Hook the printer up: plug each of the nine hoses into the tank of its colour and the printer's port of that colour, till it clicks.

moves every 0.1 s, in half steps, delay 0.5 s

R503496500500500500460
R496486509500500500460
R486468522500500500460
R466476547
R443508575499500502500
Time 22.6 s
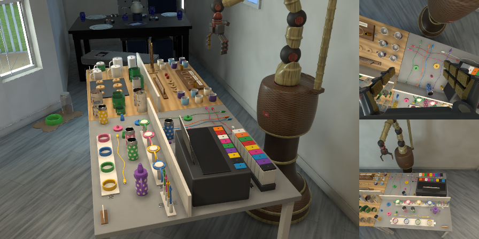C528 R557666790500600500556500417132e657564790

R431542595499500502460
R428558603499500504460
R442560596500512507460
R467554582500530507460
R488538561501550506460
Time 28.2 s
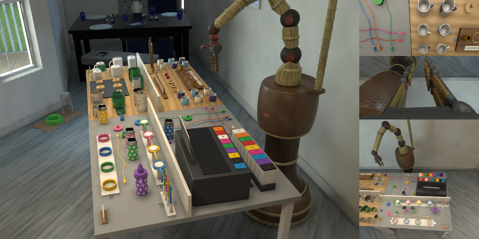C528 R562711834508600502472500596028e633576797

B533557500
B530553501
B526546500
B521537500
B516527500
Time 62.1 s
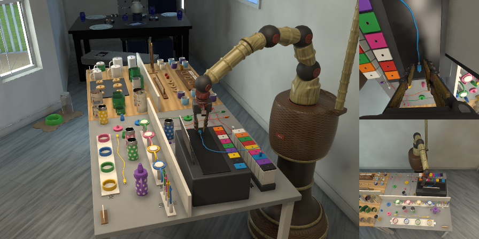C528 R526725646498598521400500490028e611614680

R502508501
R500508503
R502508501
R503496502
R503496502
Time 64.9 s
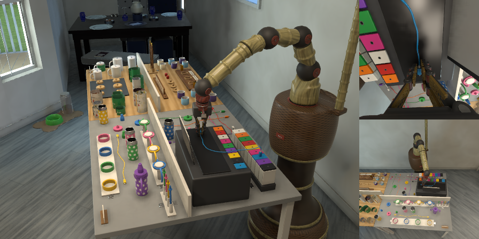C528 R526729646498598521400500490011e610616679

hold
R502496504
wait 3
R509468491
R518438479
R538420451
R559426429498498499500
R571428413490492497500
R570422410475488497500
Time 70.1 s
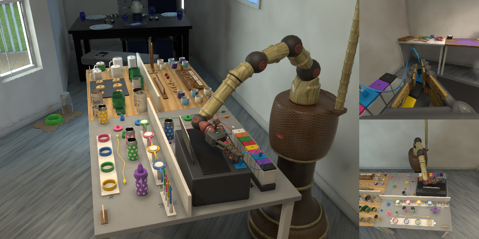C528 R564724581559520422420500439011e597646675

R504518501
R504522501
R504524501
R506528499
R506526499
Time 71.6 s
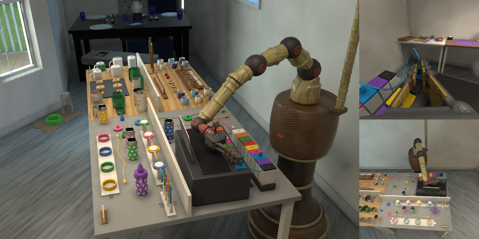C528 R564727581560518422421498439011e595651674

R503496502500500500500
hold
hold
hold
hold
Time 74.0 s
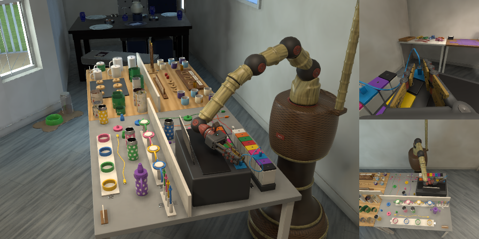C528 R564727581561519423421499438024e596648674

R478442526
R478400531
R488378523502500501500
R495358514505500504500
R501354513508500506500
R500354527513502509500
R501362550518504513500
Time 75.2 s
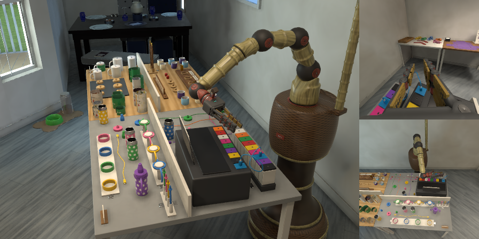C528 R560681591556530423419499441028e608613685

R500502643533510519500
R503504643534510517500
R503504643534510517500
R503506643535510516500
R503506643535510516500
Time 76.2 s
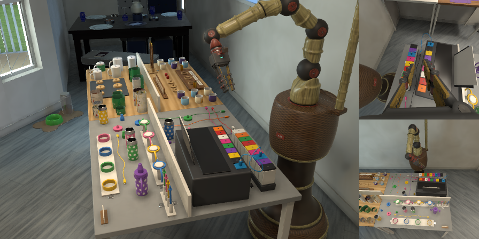C528 R560670659523580445409498458028e642581713

R500596592537510510500
R502622558537510510500
R502636531537510510500
R503644510533510509500
R503644500527508507500
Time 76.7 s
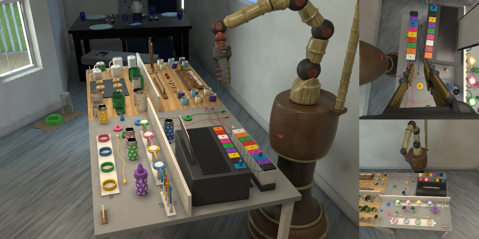C528 R559679693509595469405498467028e652578718

R502646497520506507500
R502646497514504505500
R502646497
R501644498503500502500
R503634500
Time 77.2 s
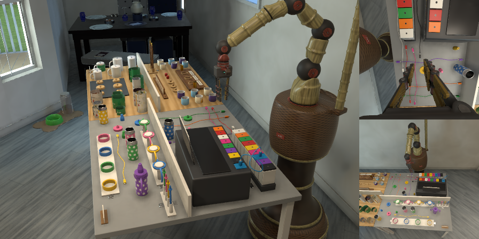C528 R559713701500600497403500476028e645585715

R506622499
R503600500
R503580500
R503546500
hold
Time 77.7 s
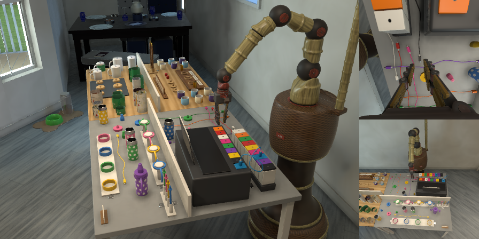C528 R558749701499600504402500478028e627600710

hold
hold
hold
R501498498
R501498496
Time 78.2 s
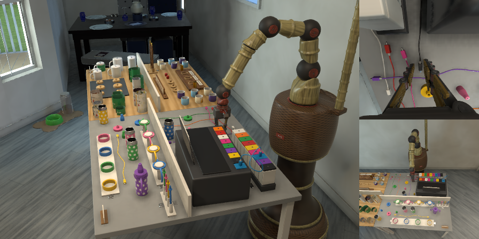C528 R558766701498600504402499478027e618610709

hold
hold
R503498500
hold
hold
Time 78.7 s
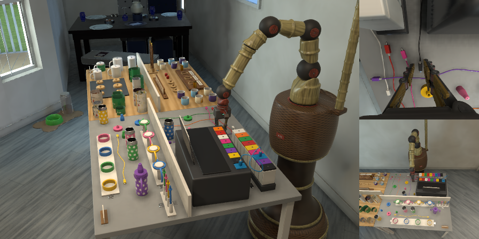C528 R558766700498600504402499478028e618610709

R500498500498498499500
R497502500500496497500
R496506502
R499508502
R502506501
R503506500
R503508500
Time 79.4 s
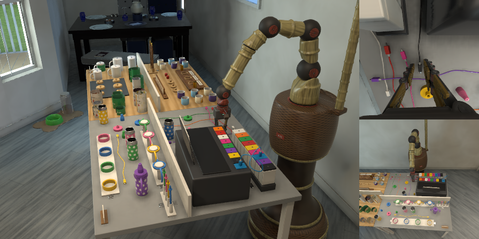C528 R558766700499600503403500477028e617611708

R503508500
R503508500
R502506501
R502508501
R503508500
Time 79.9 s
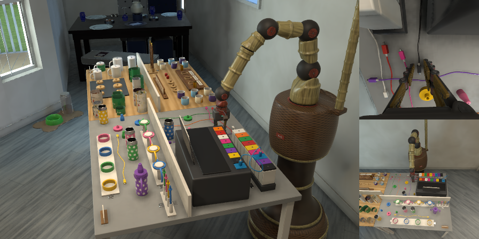C528 R557769700499600503403500476028e616613708

R503508500
R503496500
hold
hold
hold
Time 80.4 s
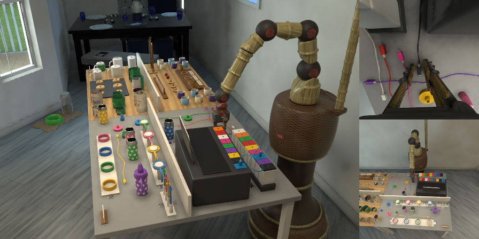C528 R557772701499600503403500476027e614614708

hold
hold
R503498500500500500472
hold
hold
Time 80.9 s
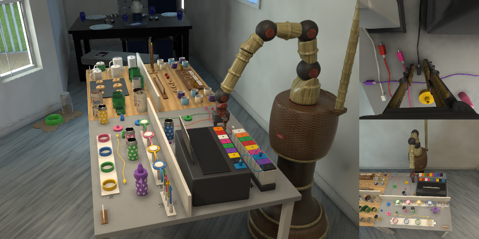C528 R557772701499600503403500476028e614614708

hold
hold
hold
hold
hold
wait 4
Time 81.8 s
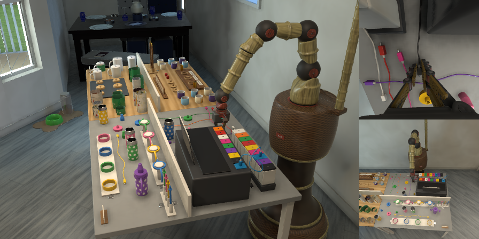C528 R557772700499600503403500476012e614614708

hold
hold
hold
hold
hold
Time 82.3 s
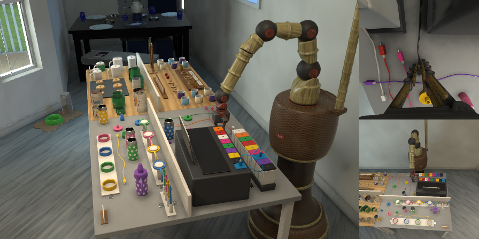C528 R557772700499600503403500476012e614614708

hold
hold
hold
R504496501
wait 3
R502486501
R503472500
R504448495
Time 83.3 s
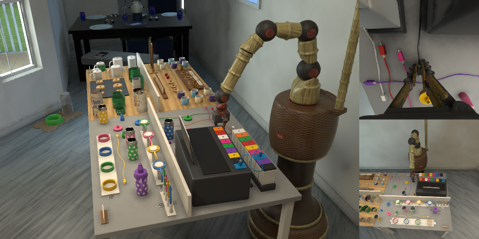C528 R557772701499600503403500476011e614614708

R504426491500498500500
R506402482500496500500
R509386474501494498500
R508378469501482498500
R506378468500470497500
R505384469500456497500
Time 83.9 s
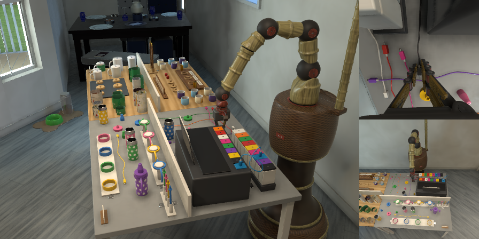C528 R558763700499600503403499476011e619608708

R503394472500450497500
R501432481500464497500
R500472493498484499500
hold
hold
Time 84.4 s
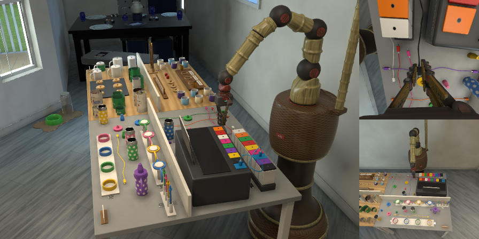C528 R559736693498600503408499461011e635592708

hold
hold
hold
R503498502
hold
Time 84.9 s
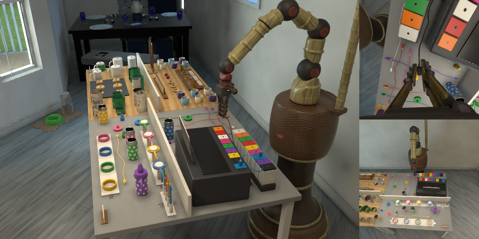C528 R559725690498600502418500443011e638588708

hold
hold
R501458486500468500500
R497420470500438500500
R493398458502420501500
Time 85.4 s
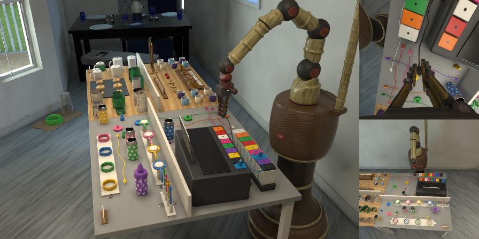C528 R559725690498600502418500443011e638588708

R494406454501418498500
R492408447500418500500
R494412441498418499500
R498414434498418499500
R501414431500418497500
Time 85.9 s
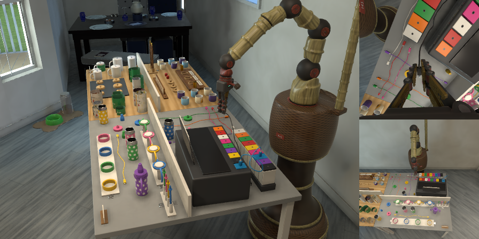C528 R559713685497600502443500418011e644584708

R505414429500418500500
R509412430498418499500
R517412433498418499500
R522412439498418499500
R524412446498418499500
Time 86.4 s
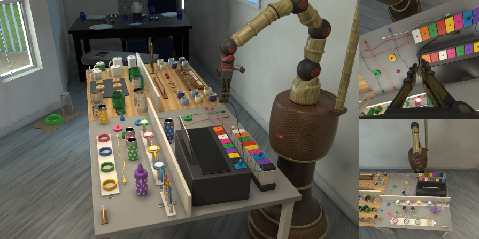C528 R558689668497600500520500402011e649579706

R527410453501418498500
R529408460502420497500e507496490
R530408465504420498500
R530408472507420497500
R529406477510420497500
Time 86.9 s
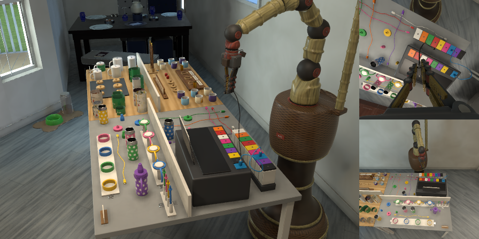C528 R562669652497600497576500435011e653575704

R529408484516422499500
R529408491519422501500
R531406498522422506500
R529404504523424509500
R526406509522424514500
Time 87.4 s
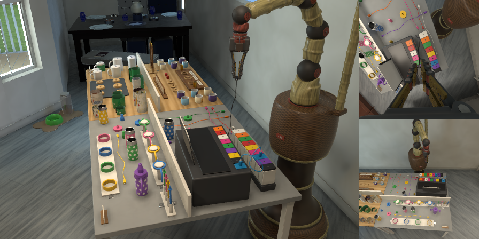C528 R570646643499600502600501500011e657572702

R519410514520424517500
R513414517519422521500
R508418520515422523500
R498422520513424527500
R489426522509426529500
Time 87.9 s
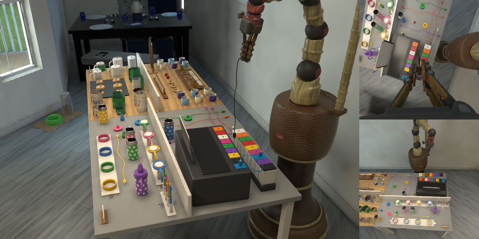C528 R577623642486598516577500564011e663569702

R478430516506432529500
R471436513502440531500
R463448507500450534500
R456460503496460536500
R451476496493474537500
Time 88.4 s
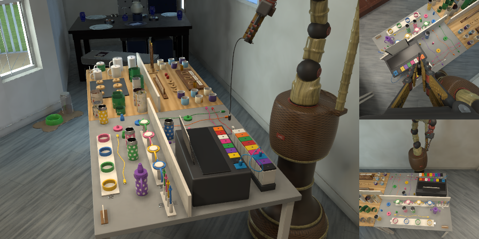C528 R578603646455589509519500598011e678566715

R447492491492486539500
R442514485491494540500
R440534484489498542500
R440554484489500542500
R443564483489500542500
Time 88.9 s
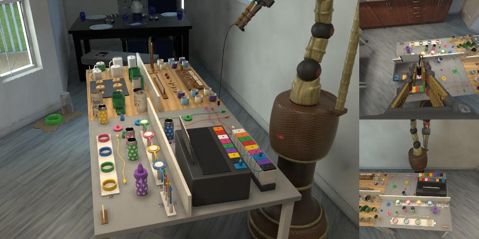C528 R568591647432572485479500598011e689567726

R452568485489498539500
R459570488489498536500
R469572492489500536500
R476576495490500535500
R484572495490498530500
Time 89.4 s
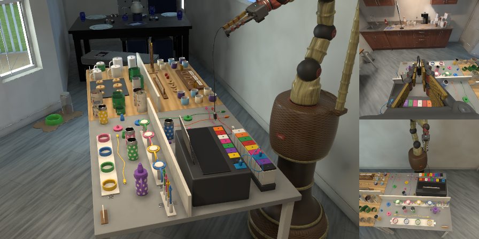C528 R552600642412542479476499597011e691571727

R486564499492498524500
R489552502494500515500
R492542501497500508500
R496526502498500503500e488508489
R498514503e493498493
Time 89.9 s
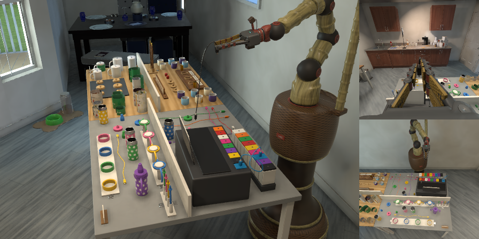C528 R544619639403510476476499597011e688591725

Re494494495
R502502504
R502496504
hold
hold
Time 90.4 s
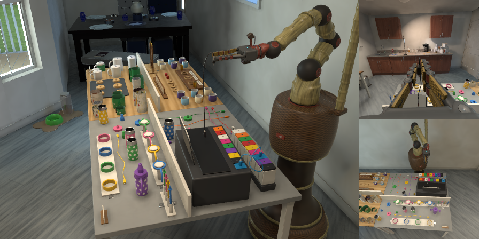C528 R542627638403503475475500597011e686599723

hold
R499496504
R498496506
hold
hold
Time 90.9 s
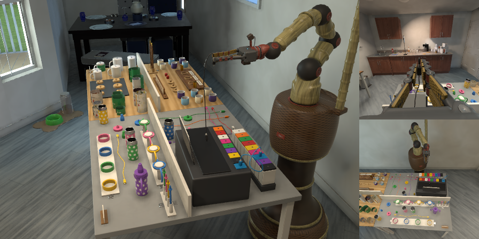C528 R542628638403504476476500597011e685599722

hold
hold
hold
hold
hold
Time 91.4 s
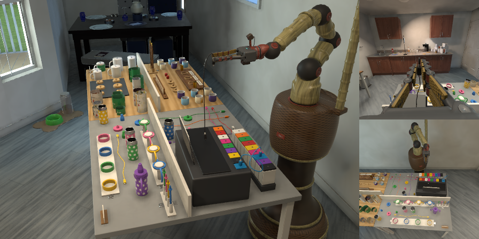C528 R542628639403504476476500597011e685599722

hold
hold
R500508503
R500518503
R502520504
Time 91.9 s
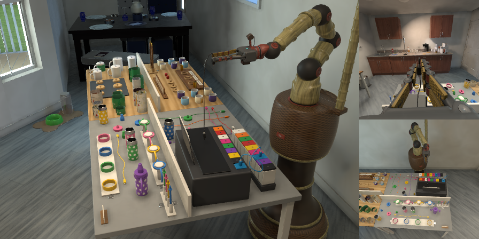C528 R542628639403504476476500597011e685599722

R501512506
R502506504
R500506503
R500506503
R500508503
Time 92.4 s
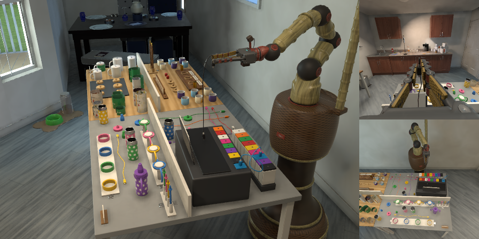C528 R542631639403504476476500597011e685600722

R502506504
R502506504
R501506506
R499506504
R500506503
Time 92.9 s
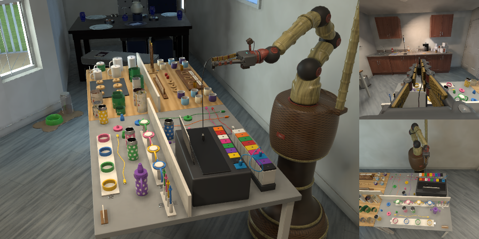C528 R542634639403504476476500597011e685601722

R504506501
R518508486
R534510467
R553514444
R566518429
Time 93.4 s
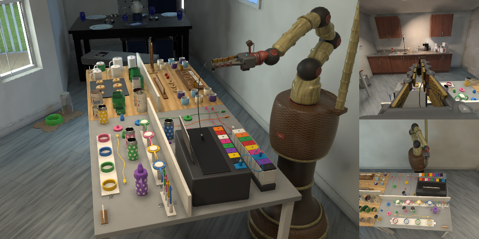C528 R542636639403504476476500597011e684602721

R576524426
R579530429
R581536436
R582542441
R580552447
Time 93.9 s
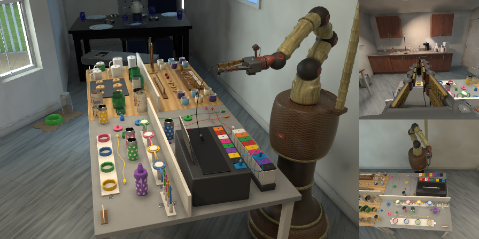C528 R554641626403504476476500597011e682600720

R577560452
R572570456
R567576459
R563584461
R559586464
